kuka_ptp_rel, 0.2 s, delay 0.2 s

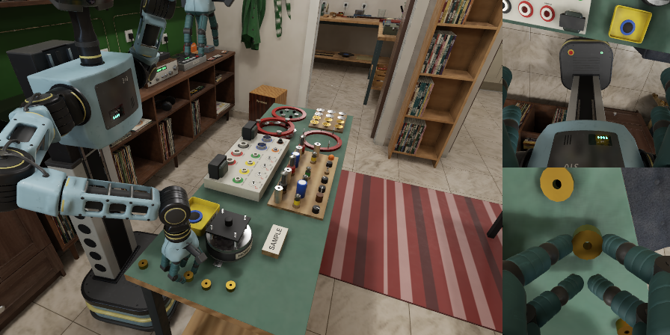R joints 96 69 -117 98 -91 70 -32, 457 -375 35, 0 0 -100, -49 -87 0, 19, tips 19 -16 131, 19 18 131, -19 9 128, -19 -10 129. L joints 154 -6 -128 47 -18 111 -46, 412 0 510, 0 0 -100, 0 -100 0, 112, tips 19 66 131, 19 -66 131, -19 -66 131, -19 66 131. Torso joints 675. Base. Camera 702 -811 680, -14 82 -56, 98 19 3

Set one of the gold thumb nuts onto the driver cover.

R: PTP_REL {A1 2.70, A2 0.13, A3 2.11, A4 1.45, A5 1.05, A6 4.10, A7 1.56}
R: GRIP(3.6)
R: SET_thumb({thumb_x 0.0, thumb_y 0.9, thumb_z -1.1})
R: SET_index({index_x 0.0, index_y -1.7, index_z -1.0})
R: SET_middle({middle_x 0.0, middle_y -2.7, middle_z -0.8})
R: SET_ring({ring_x 0.0, ring_y 1.7, ring_z -1.9})
